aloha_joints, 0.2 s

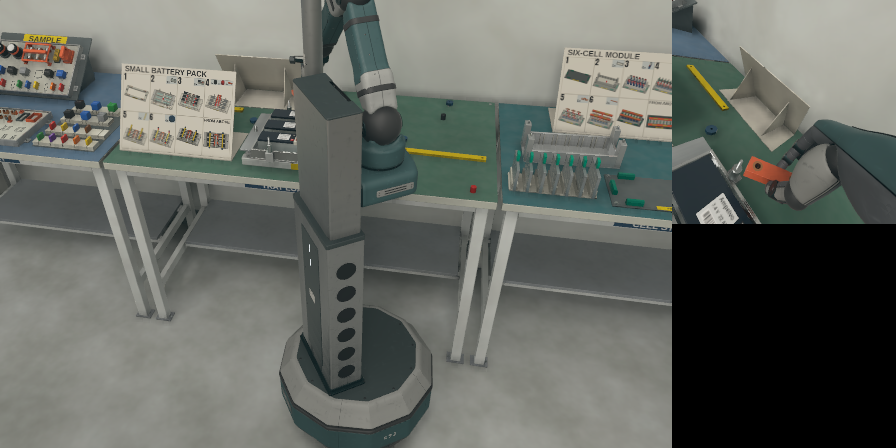R joints -88 26 111 3 18, 51 577 1018, -19 6 -98, 28 96 1, 8, tips 16 29 124, 15 61 125, 7 45 63. Torso joints 683. Base. Camera -590 -1243 1947, 30 72 -63, 92 -39 -1
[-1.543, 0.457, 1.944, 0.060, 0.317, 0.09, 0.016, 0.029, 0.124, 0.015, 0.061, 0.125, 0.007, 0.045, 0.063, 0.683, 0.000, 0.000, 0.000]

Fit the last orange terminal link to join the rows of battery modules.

[-1.497, 0.408, 2.024, 0.041, 0.311, 0.00, 0.017, 0.043, 0.120, 0.018, 0.046, 0.120, 0.007, 0.045, 0.063, 0.683, 0.000, 0.000, 0.000]
